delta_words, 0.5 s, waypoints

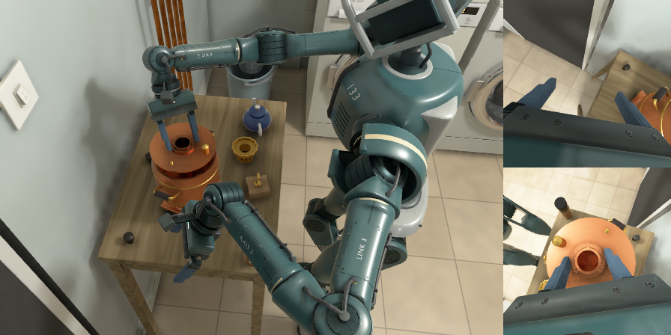R -163 808 719, 22 85 -47, -90 -1 -43, 62. L -145 836 424, -50 86 -9, -17 1 99, 110. Base. Camera 1074, 1 79 62, 100 -2 0

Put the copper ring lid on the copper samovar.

R down 26 away 1 tipaway 0 close 6 L right 0 B500500500
